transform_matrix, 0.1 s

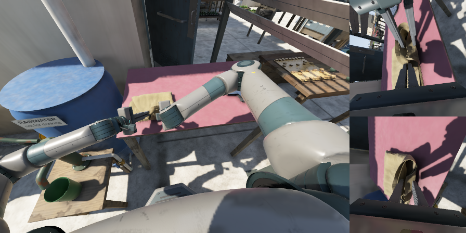R 554 -33 55, 67 9 -73, -74 -1 -68, 31. L 578 53 51, 62 -59 -52, -64 0 -77, 4. Base. Head -12 52. Camera 129 -15 575, 60 -13 -79, -21 -98 0
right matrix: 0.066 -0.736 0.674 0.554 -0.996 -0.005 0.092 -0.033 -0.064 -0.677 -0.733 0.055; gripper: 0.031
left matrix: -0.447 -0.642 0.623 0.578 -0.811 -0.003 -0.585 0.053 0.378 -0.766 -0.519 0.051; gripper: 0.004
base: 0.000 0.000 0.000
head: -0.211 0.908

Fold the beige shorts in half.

right matrix: 0.059 -0.803 0.593 0.531 -0.996 -0.008 0.089 -0.041 -0.067 -0.596 -0.800 0.065
left matrix: -0.448 -0.641 0.623 0.578 -0.811 -0.003 -0.586 0.053 0.378 -0.767 -0.518 0.051; gripper: 0.000
